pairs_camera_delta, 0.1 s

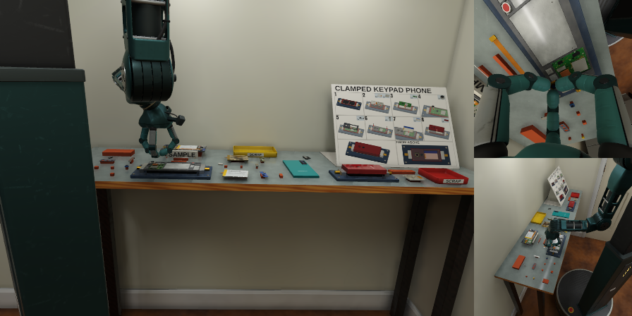R -240 -4 906, -3 96 28, -85 12 -51, 10, tips 0 -13 136, 11 7 136, -11 6 136. Base. Camera 296, 3 -96 -28

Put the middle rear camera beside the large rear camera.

position x=+0 y=+2 z=+1 grip=-10 thumb thumb_x=+0 thumb_y=+3 thumb_z=-2 index index_x=-4 index_y=-2 index_z=-3 middle middle_x=+4 middle_y=-2 middle_z=-2 | base forward=+0 left=+0 turn_left=+0.0
